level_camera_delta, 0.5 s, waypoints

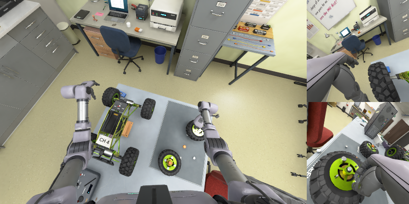R 382 913 135, 1 100 0, -54 0 -84, 10, tips 16 33 124, 21 59 125, 5 58 125, -12 43 55, -28 40 51. L -440 700 361, 0 100 0, 4 0 -100, 96, tips 15 12 123, 26 -105 124, 5 -106 125, -16 -106 122, -40 -102 103. Base. Camera 1773, 0 93 36, 100 0 0

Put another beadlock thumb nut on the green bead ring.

R500500499501629500490t502515495i500493498m500492496r500500500l500500500 L500500500 B500500500
